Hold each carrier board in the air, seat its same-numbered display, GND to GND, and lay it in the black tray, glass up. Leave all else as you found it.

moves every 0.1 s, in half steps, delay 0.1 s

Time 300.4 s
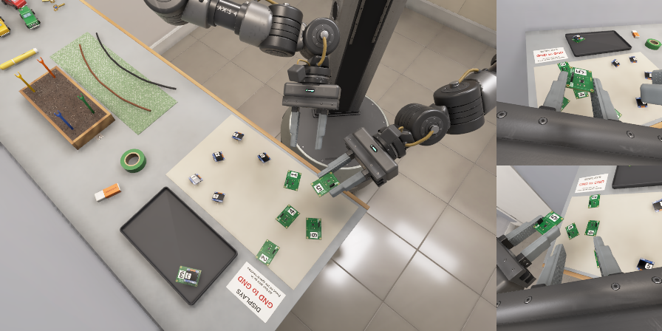C563 R523654335483559421407518533042e458609398 L532656314417535456458512590034e643626378

R488546527507540505500
R482548526507540505500
R478550526508540507500
R469552526508540507500
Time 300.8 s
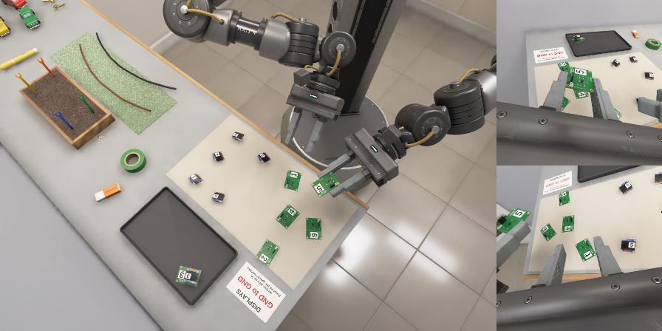C563 R520662340463562431418514556042e465617396 L533656314417535456458512590034e643626378

R459554525510540506500
R442556523511536508500
R429552520511530508500
R433538516508520507500
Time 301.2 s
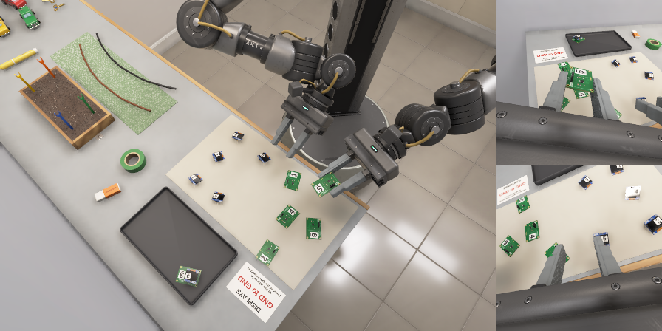C563 R510674345443564448436505576042e469625399 L533656314417535456458512590034e643626378

R450522509507510505500
R474510503504504503500
R491502500
hold
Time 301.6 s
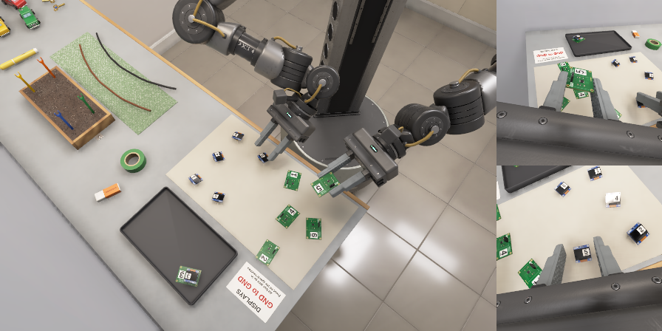C563 R501678347438564455441500581042e467626403 L532656314417535456458512590034e643626378

hold
hold
R499506498
R495516496
R492524493
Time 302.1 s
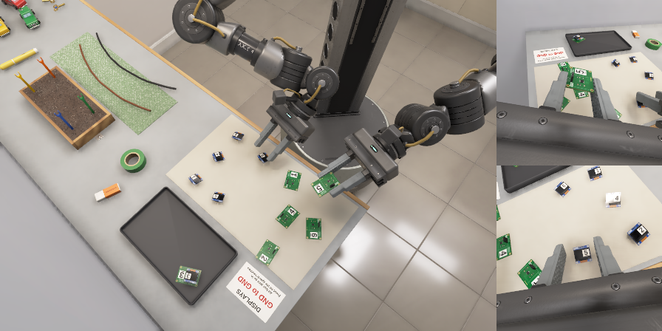C563 R501679346438564455441500581042e467626403 L532656314417535456458512590034e643626378

R492528493
R495524496
R499516498
hold
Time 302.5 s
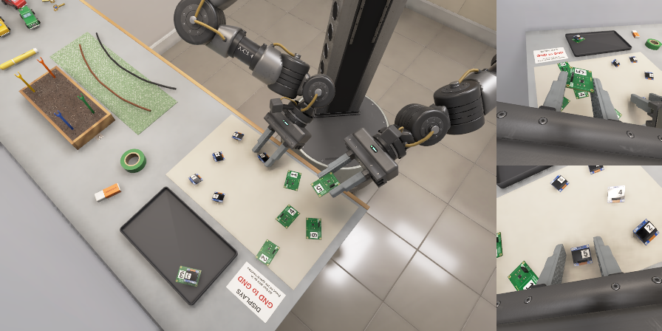C563 R500684345438564455441500581042e467626404 L532656314417535456458512590034e643626378

R500502500
hold
R498500501500500500460
R500500500500500500460
R500498500500500500460
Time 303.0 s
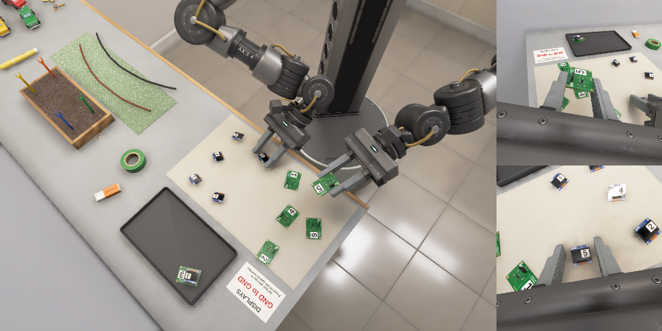C563 R499685345438564455441500581039e467626404 L532656314417535456458512590034e643626378

R500498500500500500468
hold
hold
R502498499500496500500 L499500503502502499500
R502492499499490498500 L498500505503504496500
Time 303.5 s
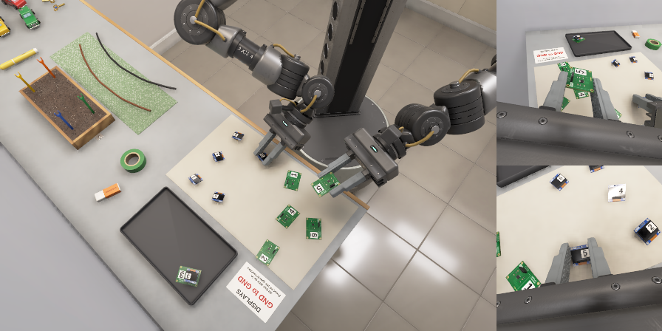C563 R499684345438564455441500581026e467626404 L532656314417535456458512590034e643626378

R502484499496482493500 L497500511502510492500
R502474499494472489500 L493500517502516487500
R503468496493466488500 L491500521504520482500
R505464493495462487500 L492500523503522480500
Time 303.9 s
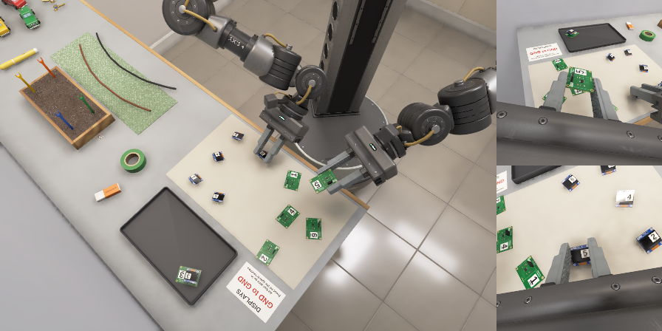C563 R500680345449565444429506571026e462621405 L531656316417541464466513593034e643623376

R508468493496466489500 L494500519502518483500
R508474493498474492500 L499500510501512490500
R508480493499482494500 L500500504
R509484495501484493500e482446480 L499500503501504497500
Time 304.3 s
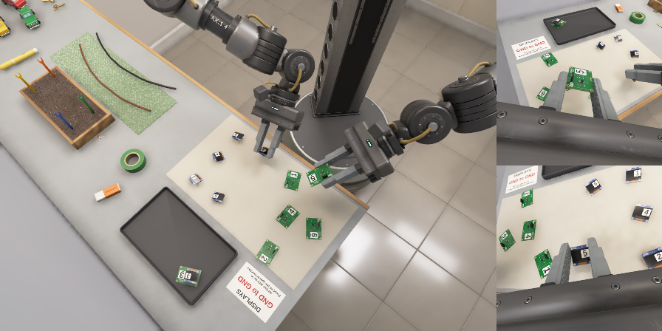C563 R501674343468567433416513553026e453605404 L530656319418550474478515596034e640615372

R509482495500482491500e490418460 L498498505
R507474492500476491500e486412471 L499498503501502497500
R510464485499470489500e475434509
R515458482500464487500e470446532
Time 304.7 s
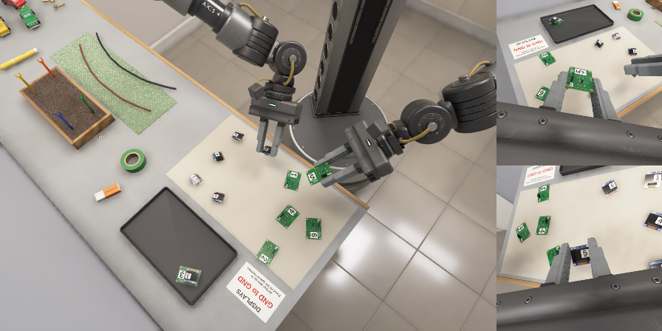C563 R503670341481568429411518541026e451593399 L530656320418551475480514597034e639614372

R522452477500462487500e473454535
R529450473501462486500
R533448468503462485500
R537448464504462486500
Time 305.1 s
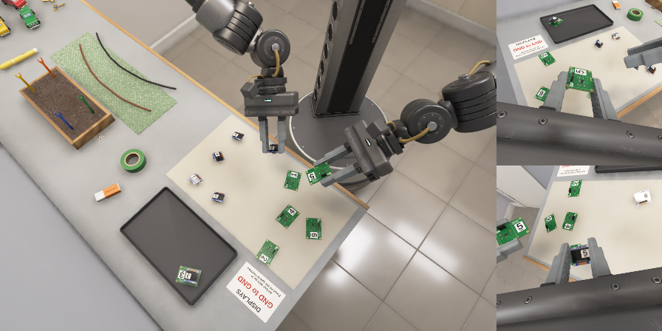C563 R508660336507569428405527516026e445583405 L530656320418552475480515597034e639614371

R540446460504460486500
R547446456505462488500
R555448450505462488500
R564462447506464490500
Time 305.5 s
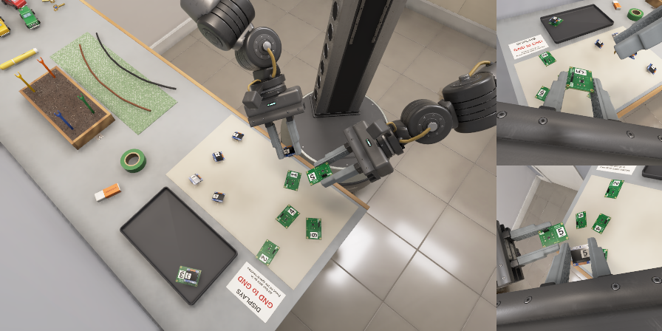C563 R517649328532569435407536491026e444576406 L530656320418552475480515597034e639614371

R568480449506470490500
R555500463503480494500
R535514481e520504466
R518514495e514500479
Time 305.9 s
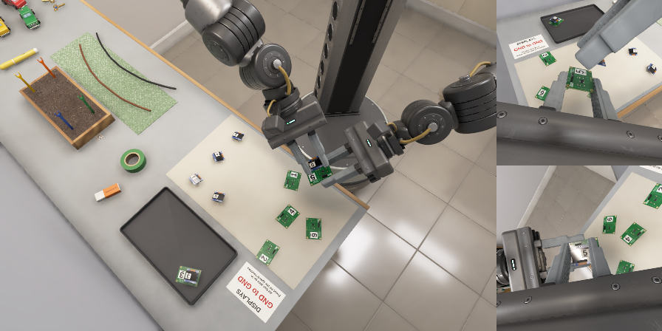C563 R529646318547569445412541476026e450574395 L530656320418552475480514597034e639614371

R506506499e505502493
R501500502500500500500e500500500
hold
hold
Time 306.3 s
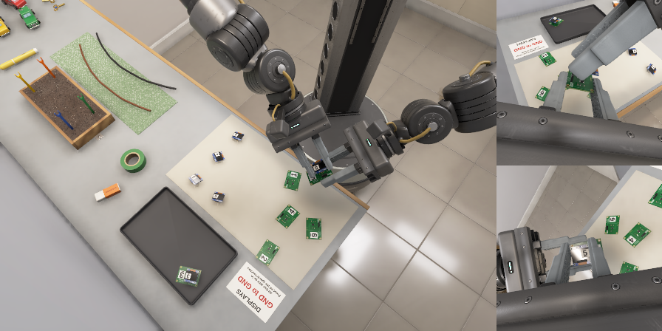C563 R530648318548568445412541476026e452575393 L530656320418552475480515597034e639614371

R502502499502498504500 L500500500
R503504496504498507500
R503504496
R504504498502500504500
